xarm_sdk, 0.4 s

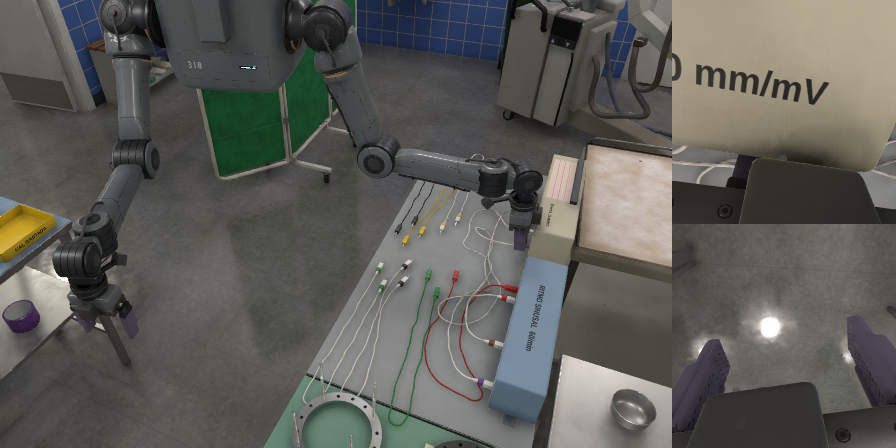R 585 -149 101, 0 0 -100, 0 -100 0, 94. L 108 761 55, 3 14 -99, 97 -23 0, 18. Base. Camera 1197 503 996, -75 -17 -65, -19 98 -3
right.set_servo_cartesian([584.9, -148.6, 100.6, -180.0, 0.0, 0.0])
right.set_gripper_position(850)
left.set_servo_cartesian([107.7, 761.0, 54.8, -179.8, -8.2, 76.5])
left.set_gripper_position(165)
base.move(0.0, 0.0, 0.0)

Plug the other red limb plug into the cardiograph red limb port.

right.set_servo_cartesian([584.8, -148.6, 100.6, -180.0, 0.0, 0.0])
left.set_servo_cartesian([115.3, 738.6, 85.3, -180.5, -8.9, 84.1])
base.move(0.0, 0.2, 0.0)
